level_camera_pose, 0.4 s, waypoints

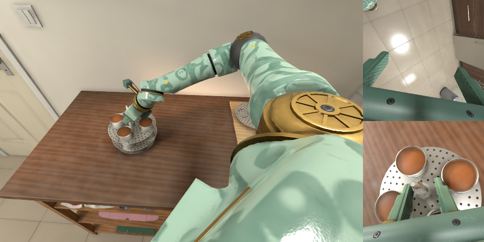R -208 477 483, -57 79 25, 41 0 91, 36. L -373 282 -64, -13 86 -50, -56 -48 -68, 110. Base. Head -53 46. Camera 609, 0 72 70, 100 0 0
R448619371443579525541500591036 L407570234487586450444452432110 B500500500 E500500

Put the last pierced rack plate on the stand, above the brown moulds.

R460615368443578525540500592036
